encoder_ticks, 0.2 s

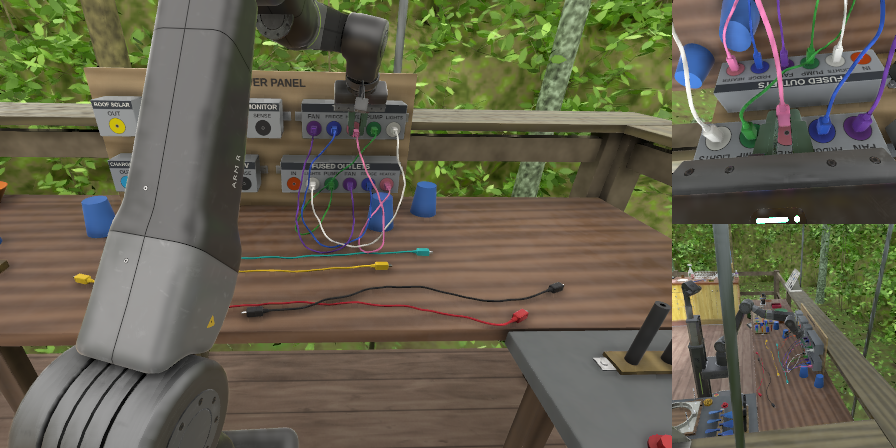R joints 20 39 53 11 58 -21, 714 -262 258, 52 -1 -85, 3 100 0, 13. Torso joints 380. Base. Camera -136 -151 443, 89 -7 -46, -7 -100 2
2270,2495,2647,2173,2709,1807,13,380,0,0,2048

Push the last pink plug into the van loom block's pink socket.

2270,2495,2648,2172,2709,1808,0,380,0,0,2048
